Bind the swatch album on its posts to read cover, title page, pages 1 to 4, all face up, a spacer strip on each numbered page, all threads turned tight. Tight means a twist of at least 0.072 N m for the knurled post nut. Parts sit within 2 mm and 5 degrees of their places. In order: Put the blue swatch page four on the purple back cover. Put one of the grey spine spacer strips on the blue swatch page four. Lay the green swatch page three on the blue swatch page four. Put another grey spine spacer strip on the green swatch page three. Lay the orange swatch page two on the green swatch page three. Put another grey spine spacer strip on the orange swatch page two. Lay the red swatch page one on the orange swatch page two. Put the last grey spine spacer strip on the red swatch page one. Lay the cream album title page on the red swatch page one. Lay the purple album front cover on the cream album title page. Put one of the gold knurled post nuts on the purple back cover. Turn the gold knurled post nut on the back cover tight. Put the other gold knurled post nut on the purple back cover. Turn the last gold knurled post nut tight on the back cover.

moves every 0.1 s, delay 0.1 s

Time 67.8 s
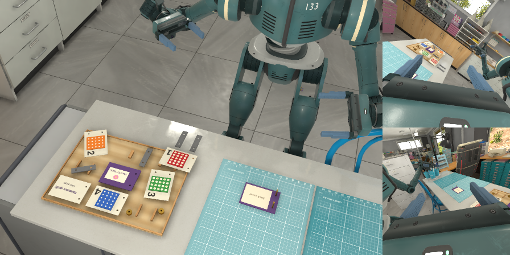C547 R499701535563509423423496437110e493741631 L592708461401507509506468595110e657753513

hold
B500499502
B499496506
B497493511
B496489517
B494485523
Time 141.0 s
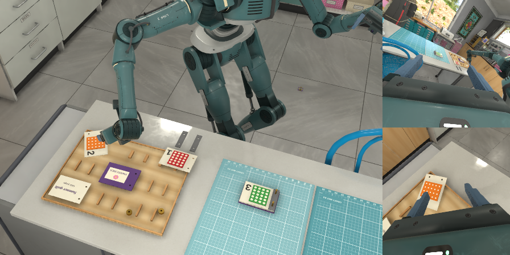C547 R431766494459570558582499558086e450689527 L652708554440507420423468556110e643753637

R477505510499519500500
R478506510499518500500
R480505509499516500500
R484504506499513500500
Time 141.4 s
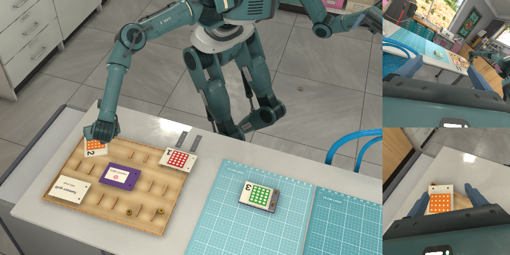C547 R421768499478570567595499532086e453691523 L652708554440507420423468556110e643753637

R489503504500508500500
R494502502500504500500
hold
hold
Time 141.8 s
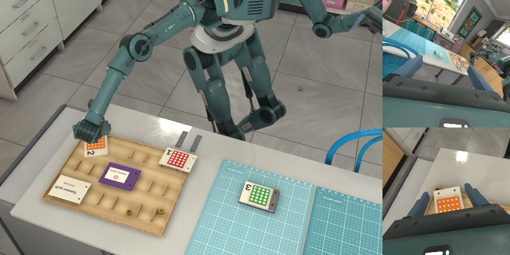C547 R416770501487570570598499519086e456696520 L652708554440507420423468556110e643753637

hold
hold
R499505502
R497510504500501500500
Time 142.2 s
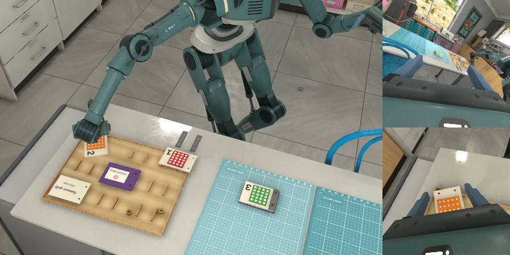C547 R416770501487571570598499519086e456696520 L652708554440507420423468556110e643753637

R497514504
R498515503
R500512502
R499507501
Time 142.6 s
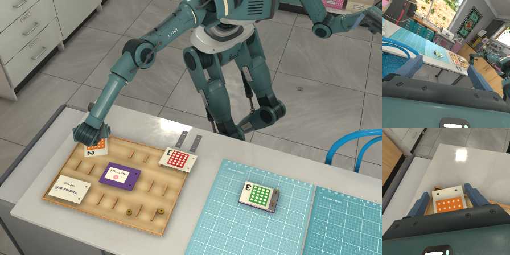C547 R415776503488570570598499518086e459700518 L652708554440507420423468556110e643753637

hold
R500501500
hold
R500500500499500500486
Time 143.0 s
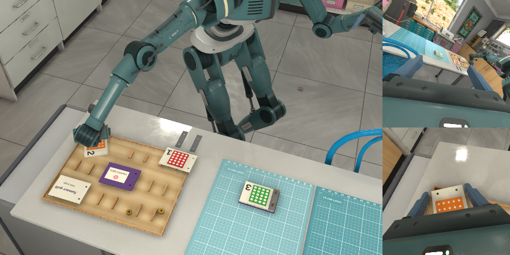C547 R415777503488570570598499518086e460702517 L652708554440507420423468556110e643753637

hold
R500500500500500500500
hold
hold
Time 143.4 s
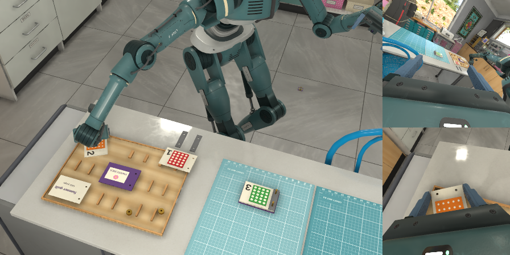C547 R415777503488571570598499518079e459701518 L652708554440507420423468556110e643753637

hold
R500494500500500500504
R501486500
R504476500501497500500
R509471498501493500500
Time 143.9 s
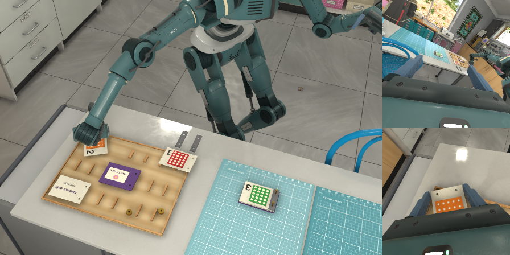C547 R415774502488571570598499518079e458698519 L652708554440507420423468556110e643753637

R515478495500488500500
R520489492500484500500
R522497490501482500500
R523499489501481500500
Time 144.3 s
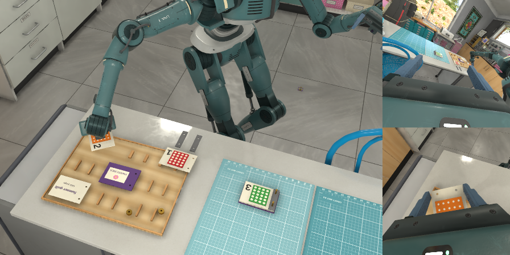C547 R421765500476571566594500534079e450689527 L652708554440507420423468556110e643753637

R523500489500481500500
R523500489500481499500
R523501489500482499500
R522501490500482500500
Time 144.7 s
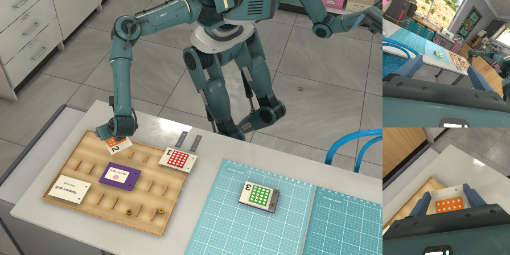C547 R431765495459571557581499559079e448687529 L652708554440507420423468556110e643753637

R522501490500481500500
R523500490500481500500
R523500489500482499500
R523500489500482499500
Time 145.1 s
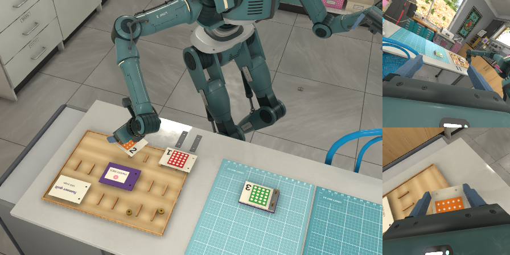C547 R440765491445571543561500579079e449687528 L652708554440507420423468556110e643753637

R523500489500481500500
R523500489500481500500
R522500489500482500500
R522501490500482500500
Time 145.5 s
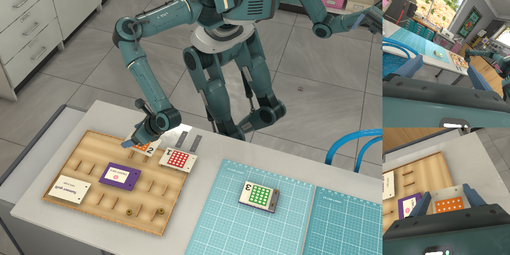C547 R451765486435572526537500593079e450688527 L652708554440507420423468556110e643753637

R522501490500482500500
R523500489501481499500
R522500489501481499500
R522500489500481500500
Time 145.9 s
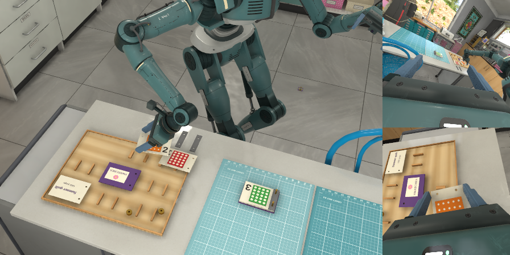C547 R462765482431572505507499600079e452689524 L652708554440507420423468556110e643753637

R523500489500482500500
R523500489500482500500
R523500489500481500500
R522501489500481499500
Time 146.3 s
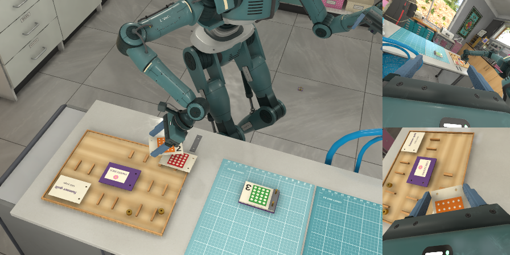C547 R471765477432572486480499598079e454690522 L652708554440507420423468556110e643753637

R522501489500481499500
R522500489500482500500
R523500490500482500500
R523500489500482500500
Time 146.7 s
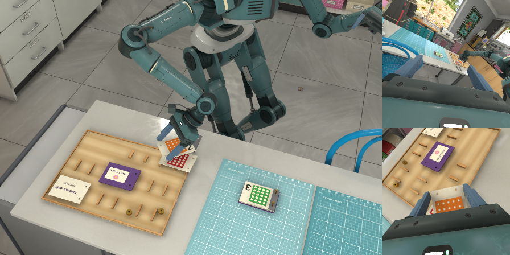C547 R480765473438572470456500590079e455691521 L652708554440507420423468556110e643753637

R523500489500481499500
R523500489500481499500
R522500489500481500500
R522500489501481500500
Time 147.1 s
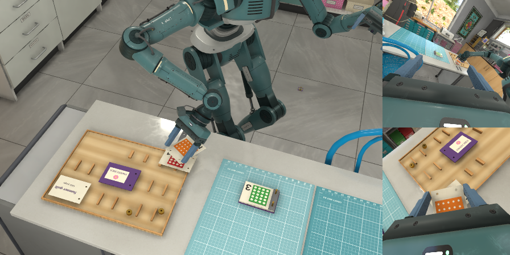C547 R490765469449573454433500575079e455692520 L652708554440507420423468556110e643753637

R523500489501481500500
R523500489500482499500
R523501489500481499500
R522501489500481500500
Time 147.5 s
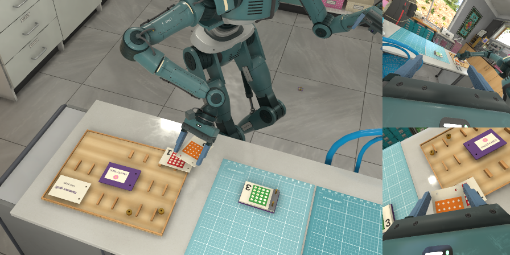C547 R501764464465573441414500551079e456692520 L652708554440507420423468556110e643753637

R522500489500481500500
R522500489501482500500
R523500489501482499500
R523500489500481499500
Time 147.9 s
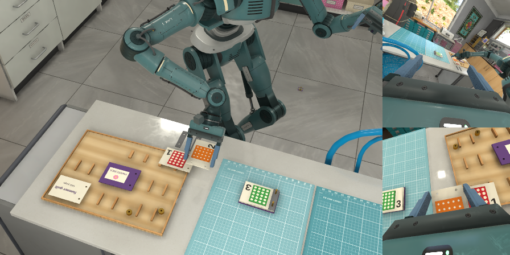C547 R509765460480573434404500528079e456692520 L652708554440507420423468556110e643753637

R523500489500481500500
R522500489500481500500
R523500489501482499500
R523500489501481499500
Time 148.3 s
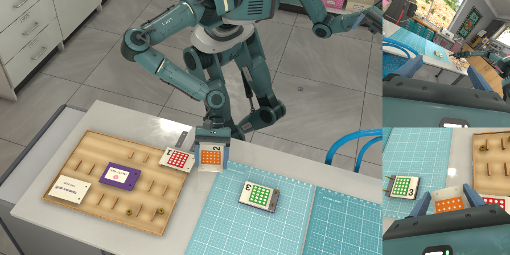C547 R519765455500573432400500500079e456692519 L652708554440507420423468556110e643753637

R523499489500481500500
R522500489500482500500
R523500489501482500500e506499494 Le500500500
R523500490501481500500
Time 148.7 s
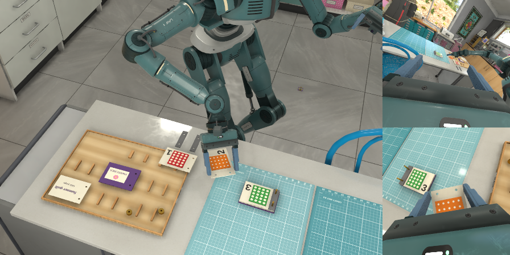C547 R529764451518573435404500473079e458693518 L652708554440507420423468556110e643753637

R524499489500480500500
R523502490501481500500
R523500489501481500500
R523500490501481500500
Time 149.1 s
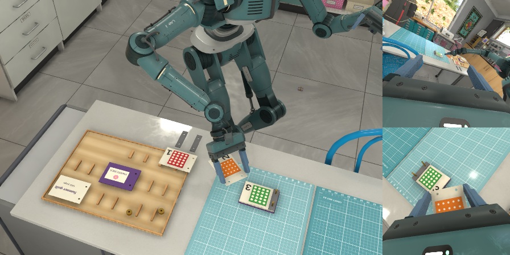C547 R540765446537574444417500445079e462694514 L652708554440507420423468556110e643753637

R523501490500481500500
R523501490500481500500
R523501490500481500500
R523502490500481500500
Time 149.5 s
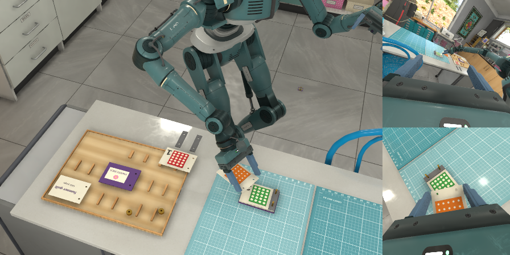C547 R549765442550574455432500427079e467695510 L652708554440507420423468556110e643753637

R523502490500481500500
R523503491501481500500
R520502493500483499500
R515502495500488499500
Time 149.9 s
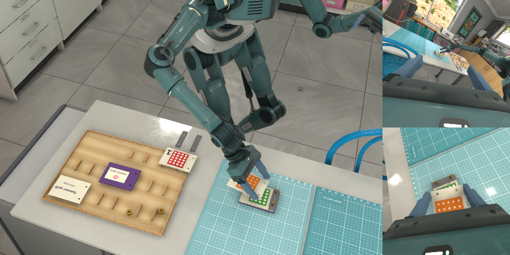C547 R558766437560574470454500411079e477698505 L652708554440507420423468556110e643753637

R509501497500492500500
R506500498
R502500499500498500500
hold
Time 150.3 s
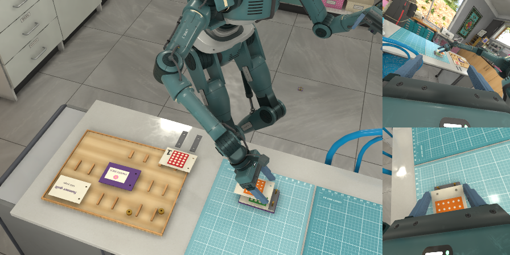C547 R563766436563574478466501406079e482701503 L652708554440507420423468556110e643753637

hold
hold
hold
R503501499500500501500
R506501498
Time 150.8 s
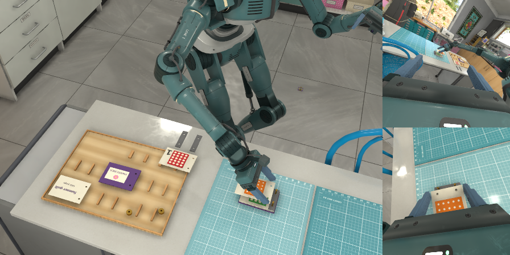C547 R563766436564574478467501406079e483702503 L652708554440507420423468556110e643753637

R510501497501501501500
R510501496501501501500
R508500497
R504500498
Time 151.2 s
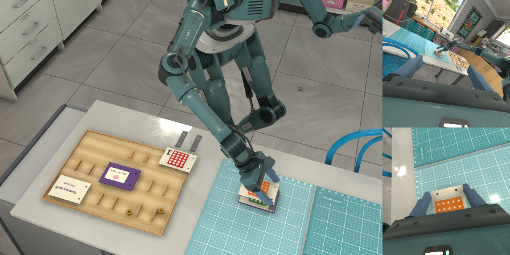C547 R567767434562575479466501406079e486702501 L652708554440507420423468556110e643753637

R502502499
R500505500
R500506500
R500506500
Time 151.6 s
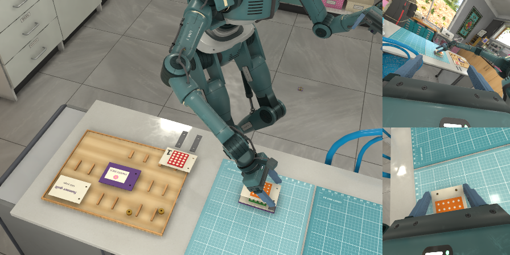C547 R568768434562575479466501406079e488703501 L652708554440507420423468556110e643753637

R500505500
R500504500
R500502500
hold
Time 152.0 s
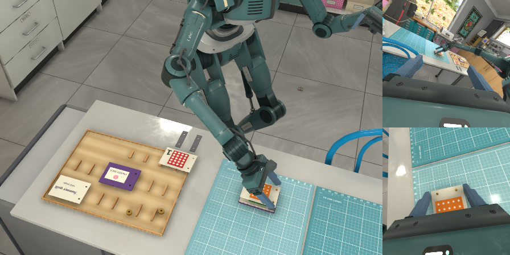C547 R568770434562575478466501406079e488704501 L652708554440507420423468556110e643753637

hold
R500503500
R500506500
R500508500
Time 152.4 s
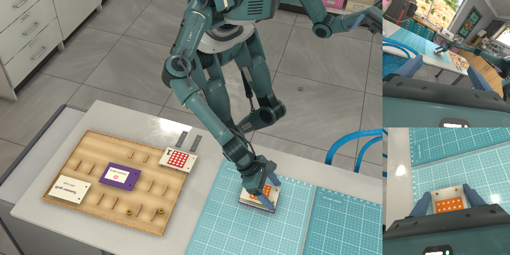C547 R568771434562575479466501406079e489704501 L652708554440507420423468556110e643753637

R500508500
R500506500
R500503500500500500512
R500501500
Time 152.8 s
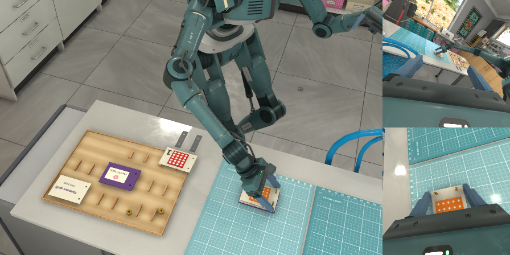C547 R568774434562575479466501406083e490706501 L652708554440507420423468556110e643753637

hold
hold
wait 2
R498494501
R496487502500500500495e493489499
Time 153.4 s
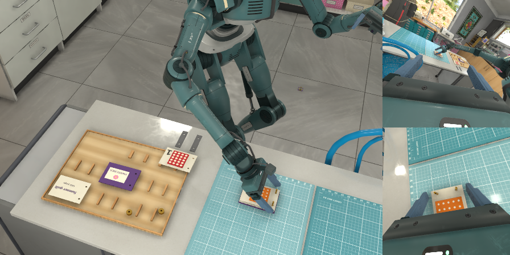C547 R568774434562575479466501406091e490706501 L652708554440507420423468556110e643753637

R492477504
R487471508
R475479518500500499500
R466492528500500498500
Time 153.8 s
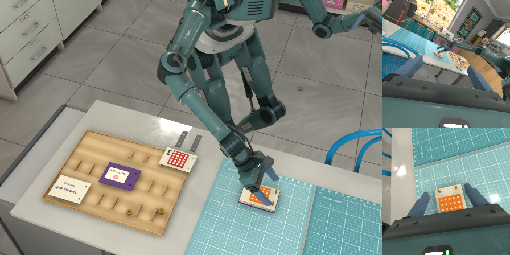C547 R564765436562575478466501406086e484700502 L652708554440507420423468556110e643753637

R462502534499500498500
R461504535499500498500
R462504535499499498500
R462504534499499498500
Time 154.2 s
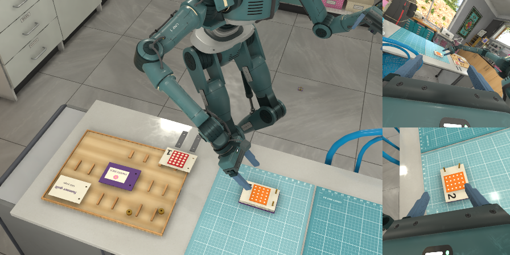C547 R549764449564573477466501406086e465696512 L652708554440507420423468556110e643753637

R462504535499500498500
R461504536499500497500
R462504535
R461504535500499498500
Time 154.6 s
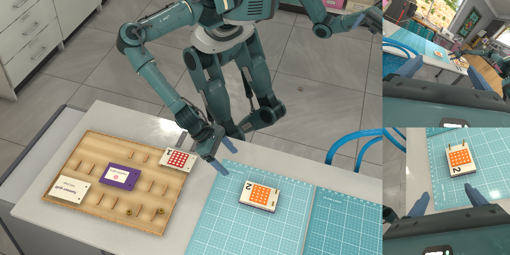C547 R532766464567570476466500406086e451689525 L652708554440507420423468556110e643753637

R462504535499499497500
R462504535e478496541
R461505535499499498500e479500545
R461505536499499497500
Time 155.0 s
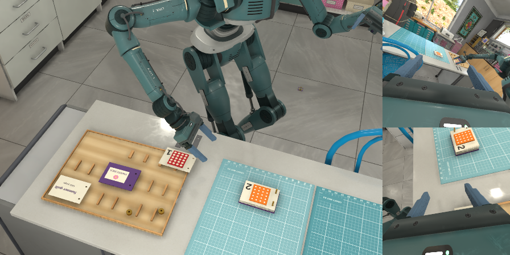C547 R516767478569568475466500406086e442684540 L652708554440507420423468556110e643753637

R463507535
R465509533499500498500
R471508526
R479507519500500499500
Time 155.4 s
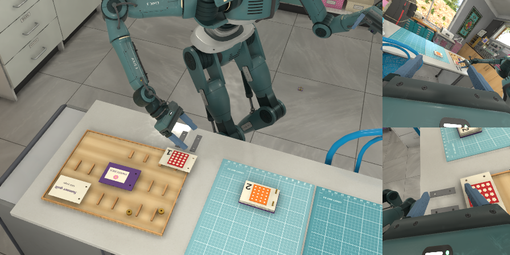C547 R498771494572565474466500406086e435686562 L652708554440507420423468556110e643753637

R488505511
R493503505
R497501502
hold
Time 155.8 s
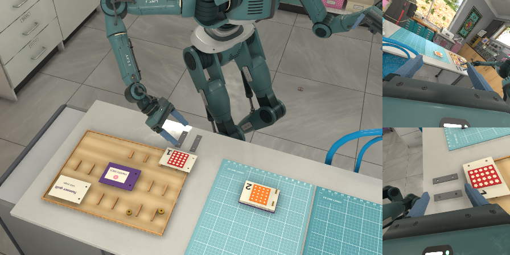C547 R493772498572565474466500406086e435687566 L652708554440507420423468556110e643753637

hold
R502504499
R504508499
R505511499
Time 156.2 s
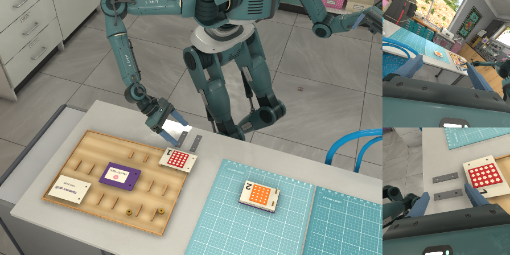C547 R494774498572565474466500406086e435687566 L652708554440507420423468556110e643753637

R503512499
R502510499
R501506500
hold
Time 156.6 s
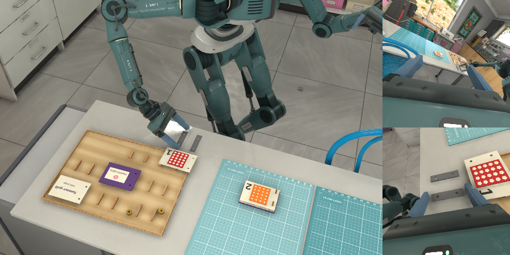C547 R495778498572565474466500406086e435690563 L652708554440507420423468556110e643753637

hold
R499500500500500500486
hold
hold
